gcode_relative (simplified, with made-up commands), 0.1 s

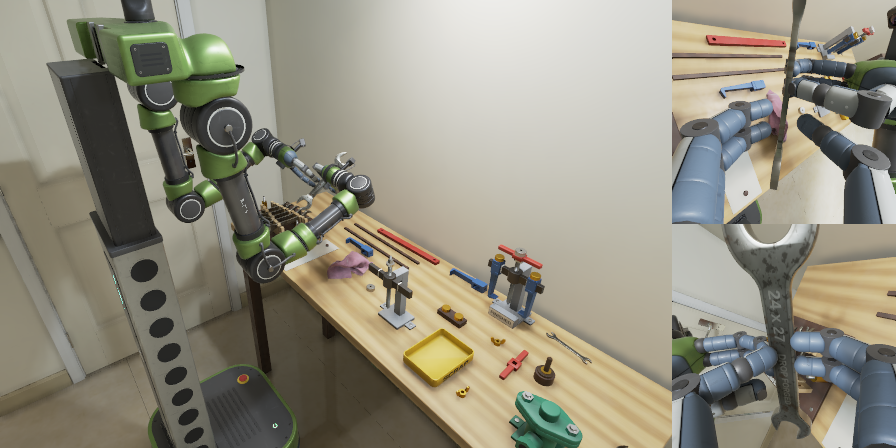R 509 -5 1111, 32 84 -44, 48 -54 -69, 12, tips 0 -14 129, 12 14 130, -12 15 130. L 474 16 1112, 41 -70 -58, -41 -71 57, 22, tips 0 21 145, 12 -19 147, -12 -19 146. Base. Camera -229 -1063 1679, 51 70 -50, 80 -60 -2

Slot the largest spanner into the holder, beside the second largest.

T1 G91 G1 X0.0 Y0.0 Z0.0 A0.0 B0.0 C0.0 S0.0
T2 G91 G1 X-0.1 Y-1.4 Z-1.2
